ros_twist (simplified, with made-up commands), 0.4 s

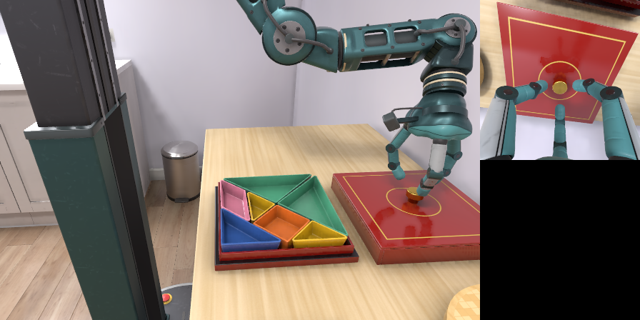R 510 -156 947, 0 0 -100, 36 93 0, 48, tips 0 -32 152, 28 16 152, -28 16 152. Base. Camera 146 -612 1239, 7 89 -46, 100 -8 -1

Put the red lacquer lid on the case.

twist: {linear: {x: -0.003, y: 0.001, z: -0.067}, angular: {x: 0.00, y: 0.00, z: 0.00}}
gripper: {position: 0.037}
thumb: {thumb_x: 0.000, thumb_y: 0.012, thumb_z: 0.000}
index: {index_x: -0.008, index_y: -0.005, index_z: 0.000}
middle: {middle_x: 0.008, middle_y: -0.005, middle_z: 0.000}
cmd_vel: {linear: {x: 0.000, y: 0.000}, angular: {z: 0.000}}
